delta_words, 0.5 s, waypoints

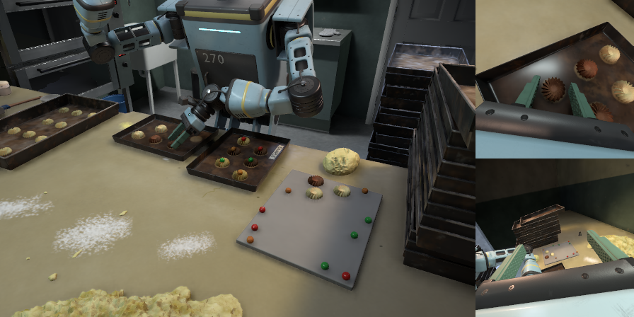R -282 33 1006, 74 7 -67, -67 -6 -74, 110. L -224 525 1002, -70 67 -25, -33 1 94, 52. Base. Camera 546, 0 51 86, 100 1 0

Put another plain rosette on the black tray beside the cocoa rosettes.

R right 0 L right 27 up 44 near 18 ccw 3
